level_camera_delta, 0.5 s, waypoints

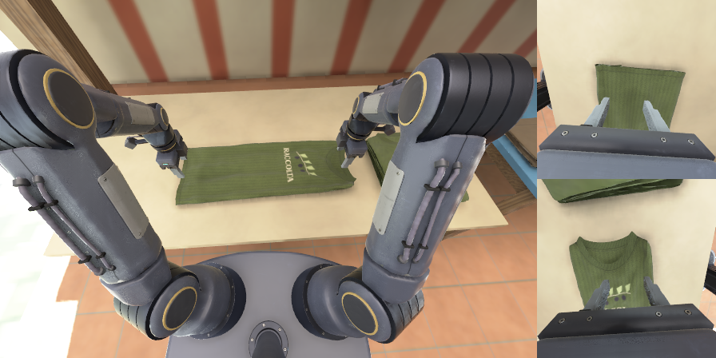R 257 591 449, 0 100 8, 6 8 -100, 60. L -290 591 409, 0 100 7, -5 -7 100, 60. Base. Camera 732, 0 86 52, 100 0 0

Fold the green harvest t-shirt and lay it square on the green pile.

R409495479492566503500 L590494590492566502500 B500500500
